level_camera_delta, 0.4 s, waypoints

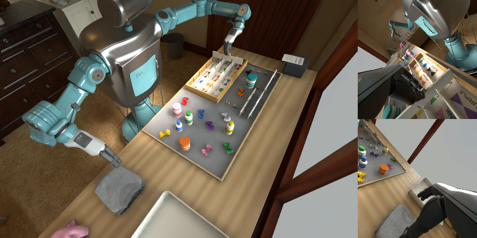R -298 551 252, 0 100 0, 90 0 -44, 96, tips 15 -12 123, 21 106 124, 4 106 125. L 258 643 962, -1 100 -9, 60 8 79, 0, tips 15 -40 124, 20 -54 126, 5 -55 125. Base. Camera 763, -5 81 59, 100 7 0

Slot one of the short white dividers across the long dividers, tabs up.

R500500500500501500500t500500500 L501503499500500500501t502485494i500511496m499505498 B500500500
